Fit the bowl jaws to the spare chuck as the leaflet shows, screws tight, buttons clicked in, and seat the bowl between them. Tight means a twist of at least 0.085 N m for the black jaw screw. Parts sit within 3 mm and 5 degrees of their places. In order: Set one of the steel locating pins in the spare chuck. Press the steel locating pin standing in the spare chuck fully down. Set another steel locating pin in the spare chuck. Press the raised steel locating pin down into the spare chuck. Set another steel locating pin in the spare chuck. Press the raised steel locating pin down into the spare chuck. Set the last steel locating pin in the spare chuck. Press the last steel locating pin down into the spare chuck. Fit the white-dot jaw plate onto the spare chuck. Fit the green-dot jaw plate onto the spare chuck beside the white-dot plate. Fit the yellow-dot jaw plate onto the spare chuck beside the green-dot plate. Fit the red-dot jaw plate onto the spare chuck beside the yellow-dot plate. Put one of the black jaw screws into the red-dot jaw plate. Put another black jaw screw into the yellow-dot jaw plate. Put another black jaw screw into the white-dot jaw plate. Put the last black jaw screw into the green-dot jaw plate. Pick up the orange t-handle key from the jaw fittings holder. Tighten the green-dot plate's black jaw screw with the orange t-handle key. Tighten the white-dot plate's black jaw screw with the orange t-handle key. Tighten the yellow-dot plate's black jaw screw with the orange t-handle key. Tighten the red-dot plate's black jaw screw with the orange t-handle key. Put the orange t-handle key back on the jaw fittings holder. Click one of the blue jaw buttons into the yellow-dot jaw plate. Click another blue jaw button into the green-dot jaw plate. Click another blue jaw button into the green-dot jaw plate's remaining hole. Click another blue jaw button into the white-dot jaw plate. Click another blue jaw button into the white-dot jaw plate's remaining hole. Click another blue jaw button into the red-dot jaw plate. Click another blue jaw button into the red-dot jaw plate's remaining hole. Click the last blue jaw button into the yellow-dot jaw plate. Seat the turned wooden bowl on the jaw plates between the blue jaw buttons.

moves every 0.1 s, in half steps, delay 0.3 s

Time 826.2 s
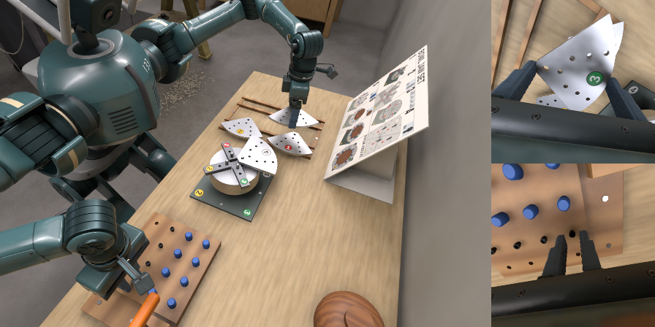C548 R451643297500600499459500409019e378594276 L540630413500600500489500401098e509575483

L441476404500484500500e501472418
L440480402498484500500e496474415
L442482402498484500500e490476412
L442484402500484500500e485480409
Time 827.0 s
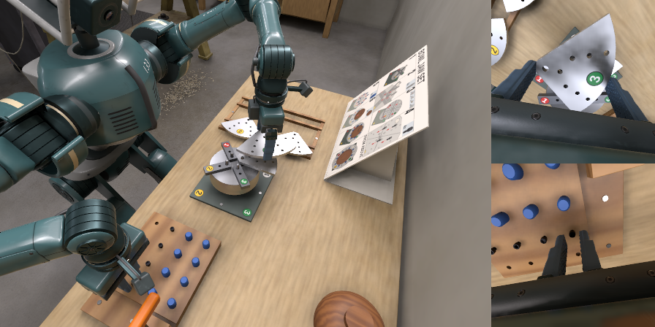C548 R451643297500600499459500409019e378594276 L516622373499600501512501401098e509563450

L468520447500472500500e482504446
L484522473500482500500e492506471
L496520491e500506490
L500510500498498500500
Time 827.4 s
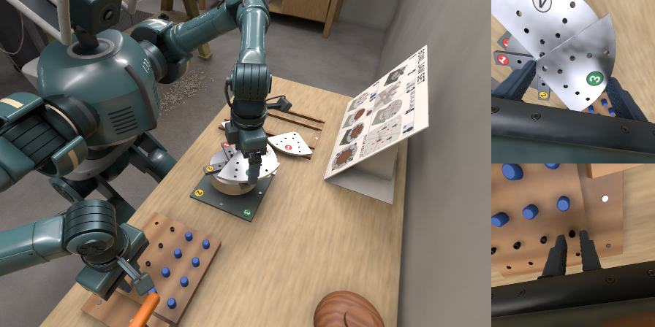C548 R451643297500600500459500409019e378594276 L505622355500600500530500405098e504561431

hold
L500498500500500500500
hold
L500500500
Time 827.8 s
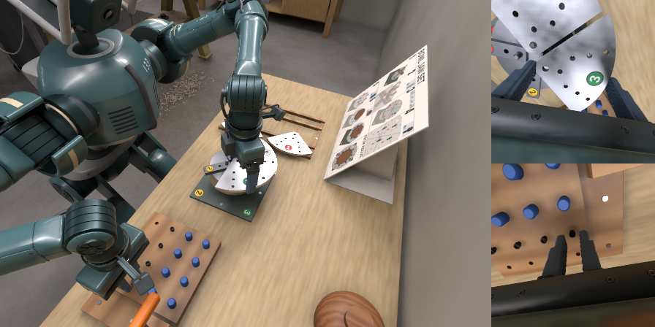C548 R451643297500600499459500409019e378594276 L504626353500600500536500407098e503562427

L500504502
L498508502
L500508502
L500506500
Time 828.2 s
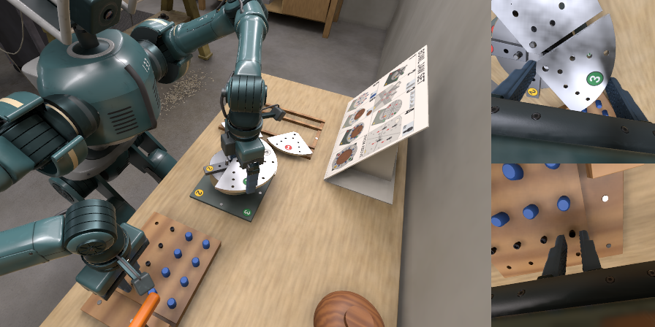C548 R451643297500600500459500409019e378594276 L504626353500600500536500407098e503562427

L500504500
L500504500
L500504500
L500504500
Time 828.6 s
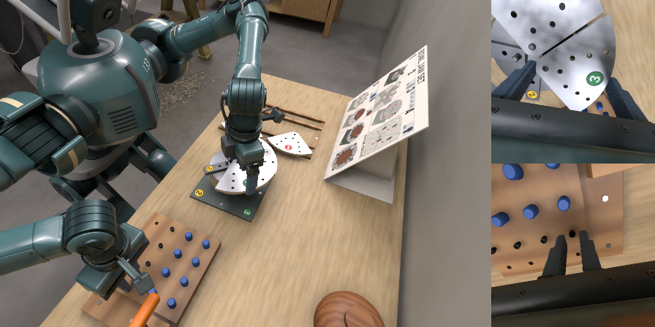C548 R451643297500600500459500409019e378594276 L504627353500600500536500407098e504563427

L500506500
L500506500
L500506500
L500508500
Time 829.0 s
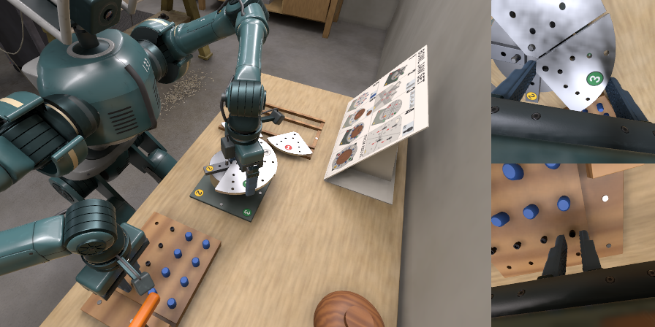C548 R451643297500600500459500409019e378594276 L504628353500600500536500407098e504563427

L500510498
L500508498
L500504500
hold
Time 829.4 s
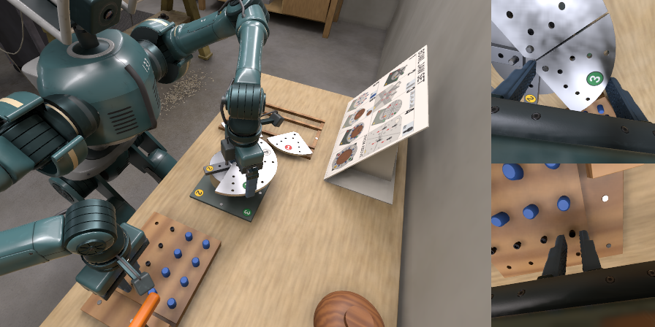C548 R451643297500600500459500409019e378594276 L504630353500600500536500407098e504564427

hold
L500500500
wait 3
L500500500500500500510
L500500500500500500508
hold
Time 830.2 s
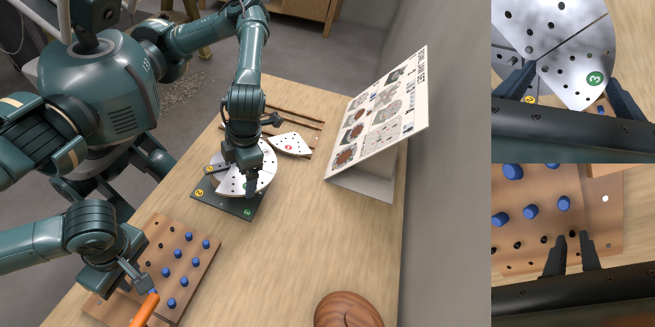C548 R451643297500600500459500409019e378594276 L504631353500600500536500407098e504564427

hold
L500496500
L500484500
L499470504500506500500
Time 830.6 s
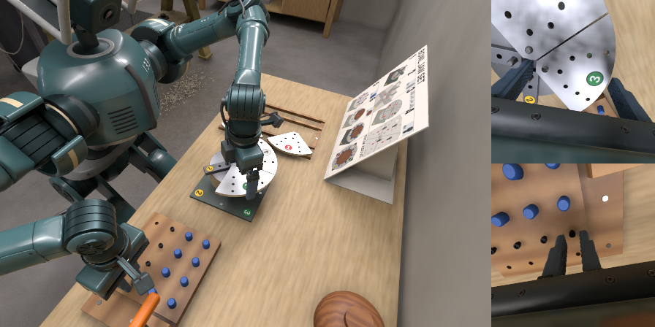C548 R451643297500600500459500409019e378594276 L504631353500600500536500407106e504564427

L500464520500518500500
L501468545502528500500
L504474575500532500500
L502482596500530500500
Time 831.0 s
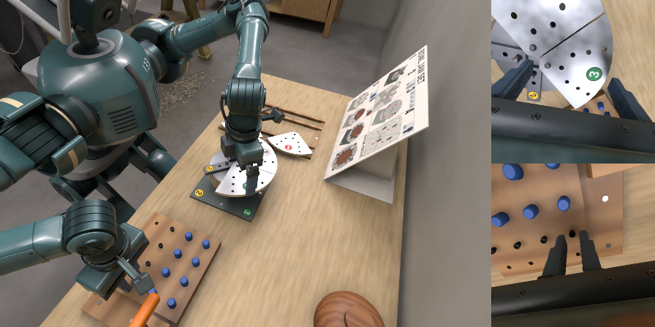C548 R451643297500600500459500409019e378594276 L504626354500600500533500406106e504563428

L502490606500528500500e514492605
L502498608502524500500e508496605
L503504610502522502500e506506607
L503508610500522502500e502516608
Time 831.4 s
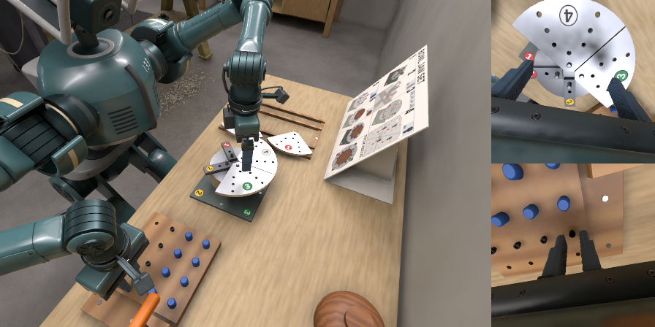C548 R451643297500600500459500409019e378594276 L504622370500600500512500401106e507561442

L502514608500522502500e498524607
L502520606502522500500e491530604
L504526605502522500500e486536605
L503534602502524500500
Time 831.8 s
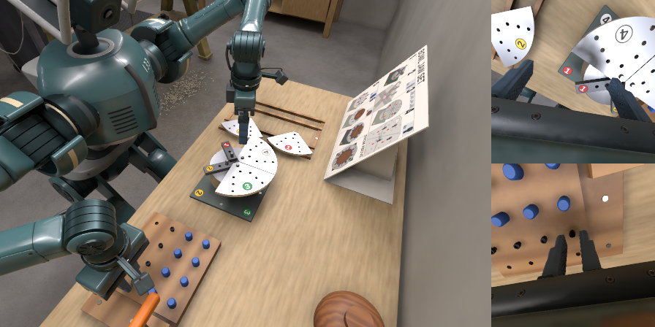C548 R451643297500600500459500409019e378594276 L505623392500600499495499400106e508562465

L502546596502526500500
L501560582502528502500
L502572557500528502500
L501568533500524500500
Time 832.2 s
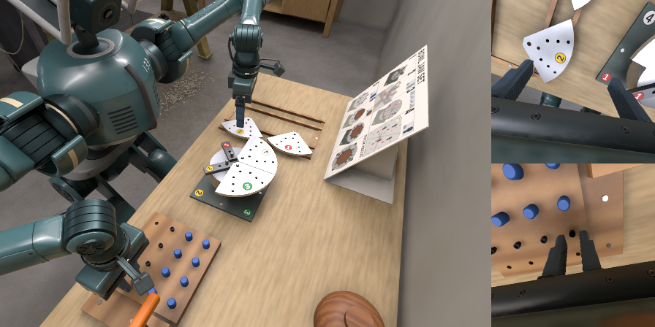C548 R451643297500600500459500409019e378594276 L505629414501600500478500402106e506570487

L501548514502514500500
L501524504e502502498
hold
hold
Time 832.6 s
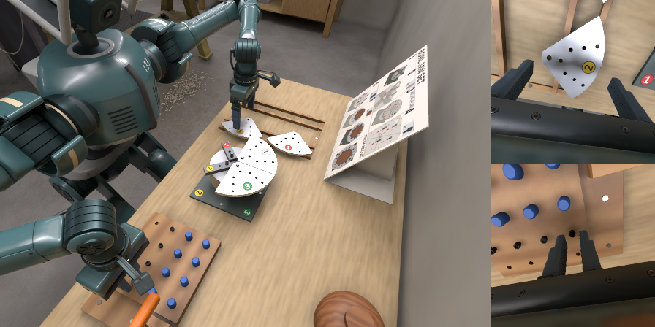C548 R451643297500600500459500409019e378594276 L505642425500600500461500408106e503581499

L498516500498500500504
L496532501
L497538503
L498532500
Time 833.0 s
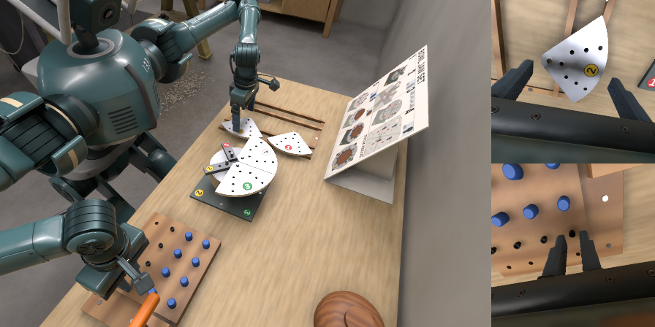C548 R451643297500600500459500409019e378594276 L505644425500600500460500408107e503581499

L500518500
hold
L500500500
hold
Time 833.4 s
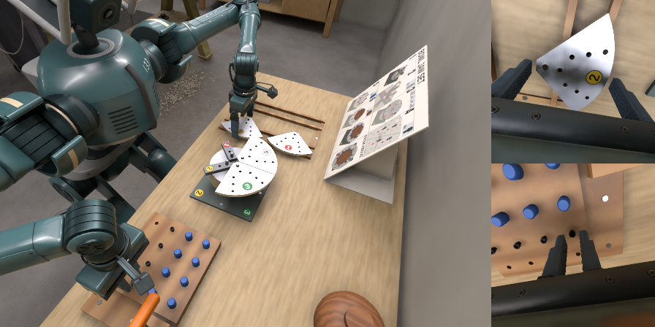C548 R451643297500600500459500409019e378594276 L504651425500600500460500408110e504584499

L500500500500500500460
L500500500500500500460
L500500500500500500460
L500500500500500500460
L500498500500500500490
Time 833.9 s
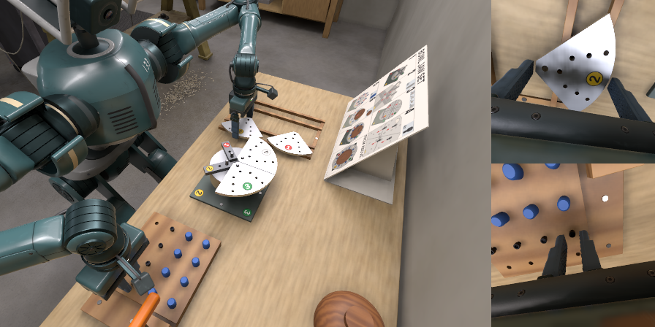C548 R451643297500600500459500409019e378594276 L505652425500600500460500408101e504585499

L500484500500500500490
L500466498500502500490
L498438492500510500500
L494418481500520500500e497460484
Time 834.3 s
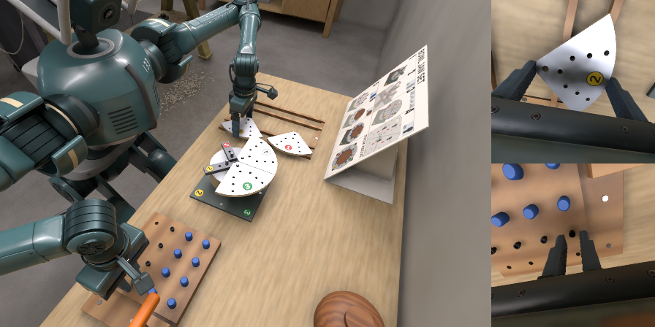C548 R451643297500600500459500409019e378594276 L504651425500600500460500408098e504585499

L488412462500526500500e504446462
L482418443500528500500
L476430425500528500500
L472442414500526500500
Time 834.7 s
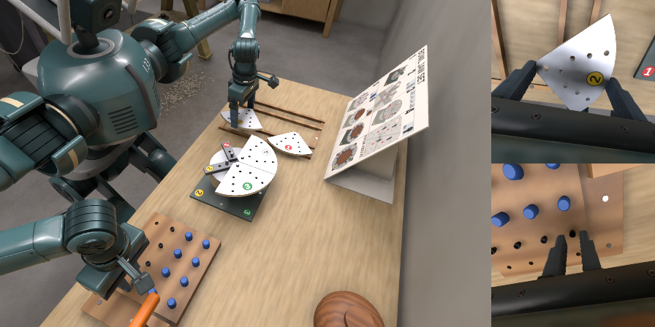C548 R451643297500600499459500409019e378594276 L504638423500600500451499413098e503580498

L470456406500524500500e518454400
L469466402500524500500e511458397
L469474400500524500500e507466396
L468480398498524500500e504476395
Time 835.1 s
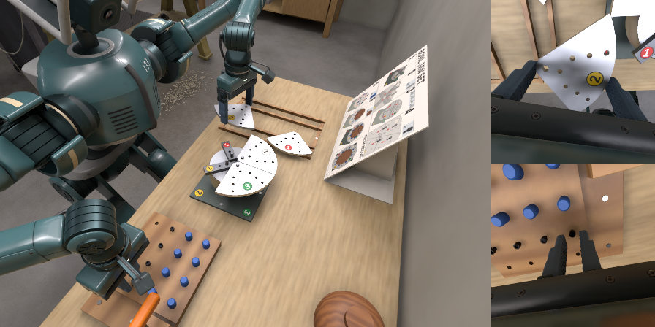C548 R451643297500600499459500409019e378594276 L499624407500600500435500424098e507569484

L470488398498524500500e500486396
L470494398498526498500e494492395
L469504400498530498500e491500398
L471512410498532500500e490508406
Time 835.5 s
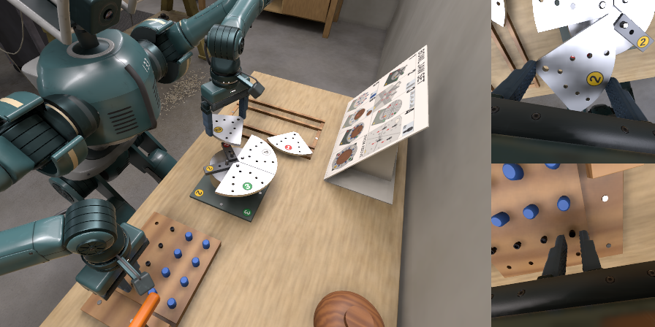C548 R451643297500600499459500409019e378594276 L492619386500600500423500436098e508562461

L480522433500532500500
L489526459500528500500
L496526482498518500500
L501520496
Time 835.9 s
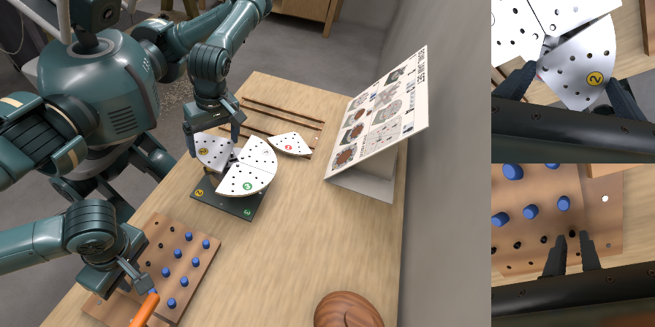C548 R451643297500600499459500409019e378594276 L486620366500600500411500454098e507561440

L500510502
hold
hold
hold
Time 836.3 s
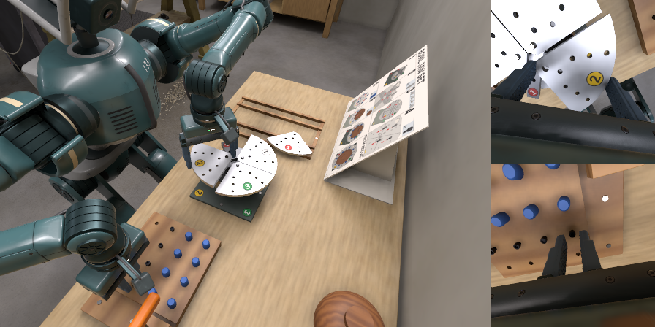C548 R451643297500600499459500409019e378594276 L485625362500600499407499464098e507565434

L500502500
L500506502500500498500
L500508502
L500508500
L500506500
L500504500
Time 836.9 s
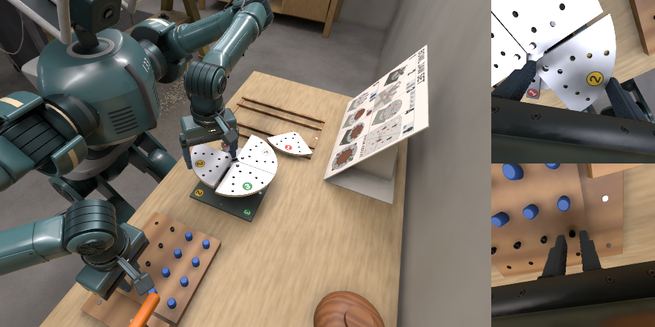C548 R451643297500600500459500409019e378594276 L485626363500600499407500464098e508565434

L500504500
L500504500
L500506500
L500506500
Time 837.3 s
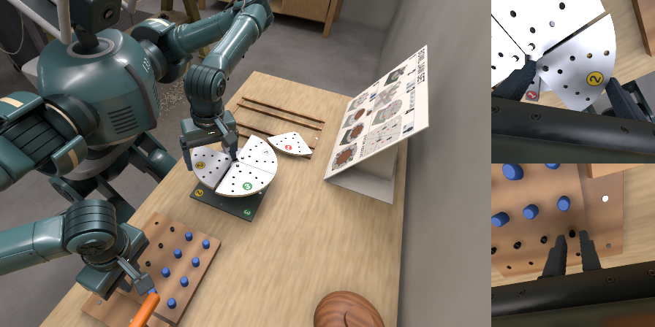C548 R451643297500600500459500409019e378594276 L485628363501600499407500464098e508566434

L500506500
L500508500
L500508500
L500508500
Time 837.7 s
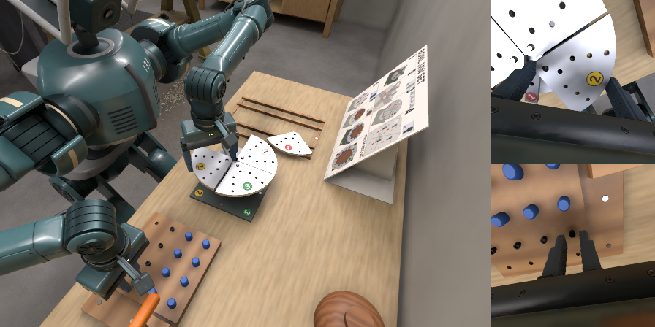C548 R451643297500600500459500409019e378594276 L485629363501600499407500464098e508566434

L500508500
hold
L500500500
hold
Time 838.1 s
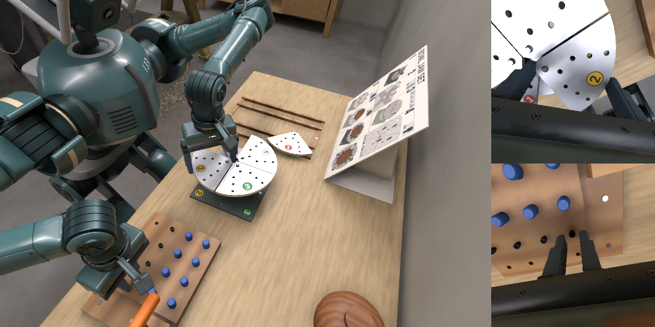C548 R451643297500600500459500409019e378594276 L485631363501600499407500464098e508567434

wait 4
L500500500500500500510
L500500500500500500508
hold
hold
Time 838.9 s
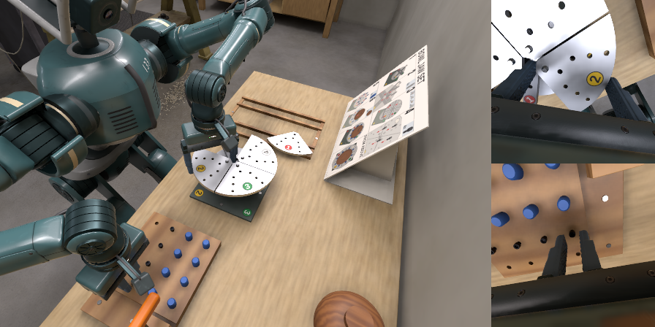C548 R451643297500600500459500409019e378594276 L485631363501600499407500464098e509567434

hold
L500488500
L500472500
L509464504495490497500
L521466514489478494500
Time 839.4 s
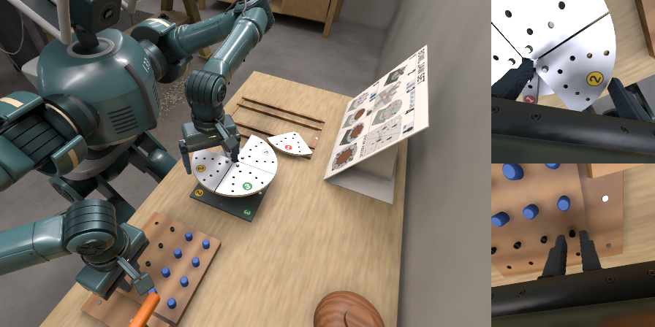C548 R451643297500600500459500409019e378594276 L485631363501600499407500464106e509567434

L544472532484470493500
L566478549484468491500
L582486560486470493500e510498596
L588492567488474492500e506504597
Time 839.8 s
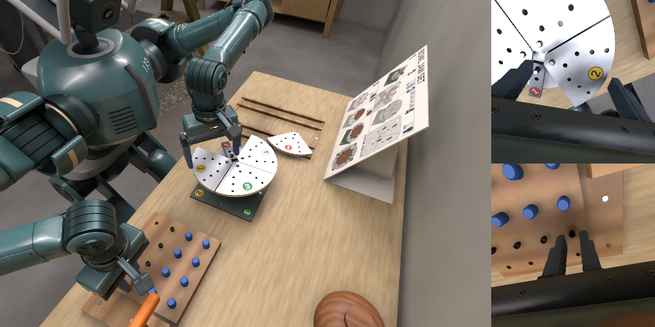C548 R451643297500600500459500409019e378594276 L487624364503600496410500457106e508564438

L590500569490476492500e503512593
L591506571492476491500
L590510569492476491500
L588516569492478490500
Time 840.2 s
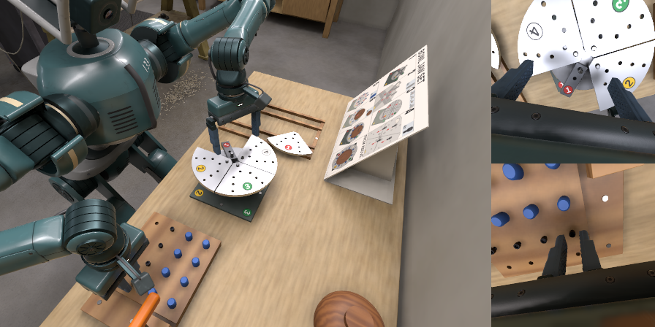C548 R451643297500600500459500409019e378594276 L503621376510599486421500439106e510564457

L588524569492478490500
L588530567492476490500e490530568
L585540564491472488500
L578550559491470486500
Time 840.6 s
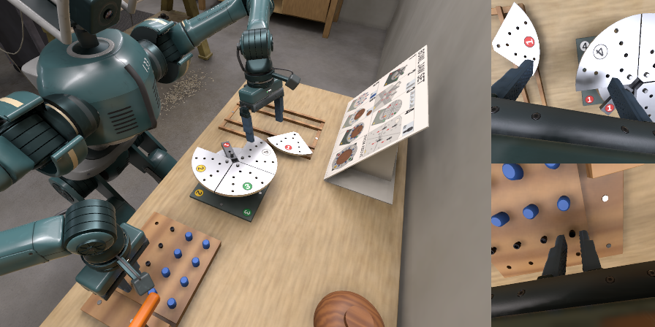C548 R451643297500600500459500409019e378594276 L522623390519597482432500427106e510569475

L559562547493470485500
L539566529493472487500
L519552512496482491500
L507532505
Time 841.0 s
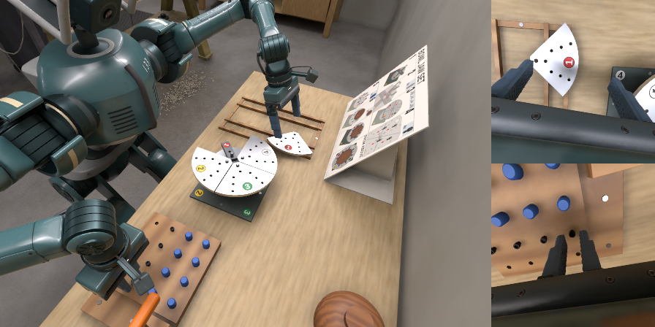C548 R451643297500600500459500409019e378594276 L539631404530593481447500415106e508577488

L500514500
hold
hold
hold
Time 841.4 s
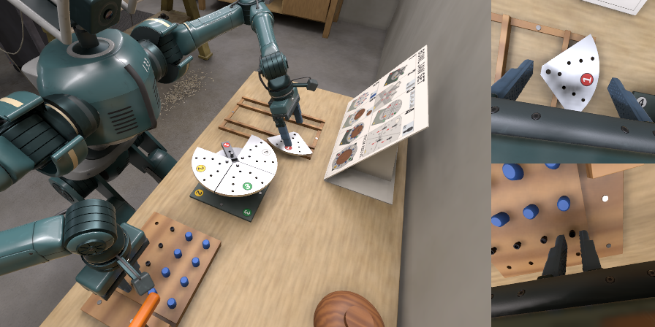C548 R451643297500600500459500409019e378594276 L544642408539591483459500409106e509581490

L500518500498500500504
L500534502
L498542502
L500534500e505506493
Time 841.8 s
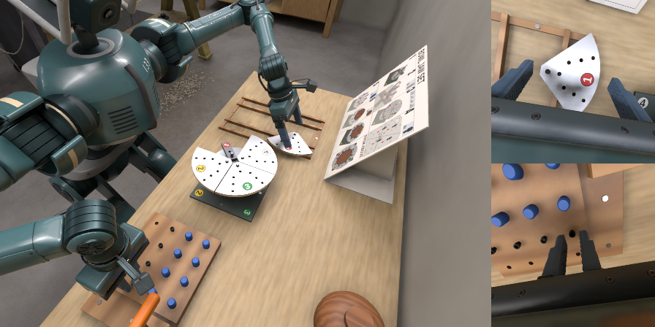C548 R451643297500600500459500409019e378594276 L544643408539591483459500409106e509582490

L500522500
hold
hold
hold
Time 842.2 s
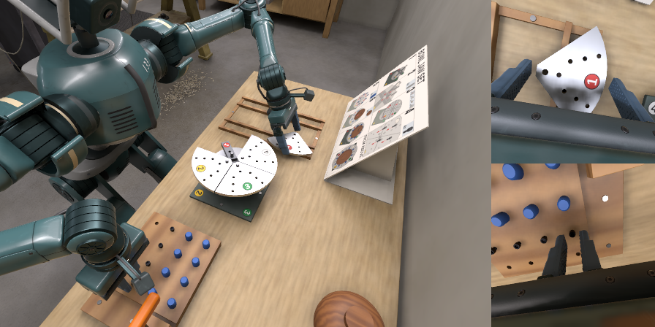C548 R451643297500600500459500409019e378594276 L544651408539591483459500409110e510584490

L500500500500500500460
L500500500500500500460
L500500500500500500460
L500500500500500500460
L500500500500500500490
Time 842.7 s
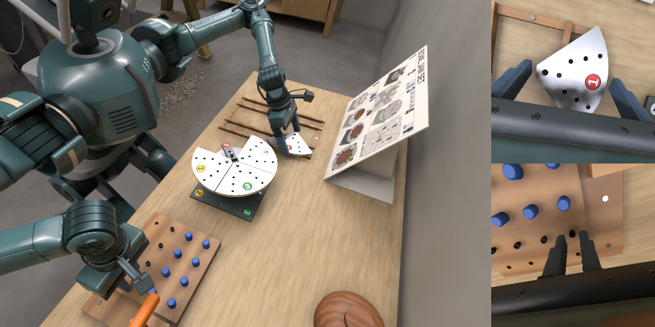C548 R451643297500600500459500409019e378594276 L544651408539590482459500409100e510584490

L500500500500500500490
L500492500500500500490
L500476500
L500462500500488500500
L498458502500464500500
